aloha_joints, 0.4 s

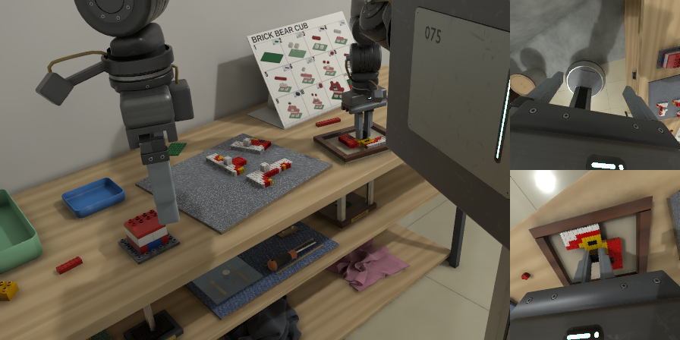R joints 35 121 -127 113 -2 3 152, -51 -642 41, 0 0 -100, 99 17 0, 15. L joints 143 -11 -134 93 -30 48 -159, 484 -23 331, 0 0 -100, 0 -100 0, 110. Torso joints 719. Base. Camera 474 467 594, -17 -87 -47, -97 24 -8
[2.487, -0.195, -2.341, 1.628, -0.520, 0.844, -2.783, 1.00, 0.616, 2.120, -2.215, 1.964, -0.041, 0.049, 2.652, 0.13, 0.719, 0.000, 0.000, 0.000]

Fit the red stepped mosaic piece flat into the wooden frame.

[2.487, -0.195, -2.341, 1.628, -0.520, 0.844, -2.782, 1.00, 0.626, 2.110, -2.228, 1.957, -0.036, 0.044, 2.653, 0.00, 0.719, 0.000, 0.000, 0.000]
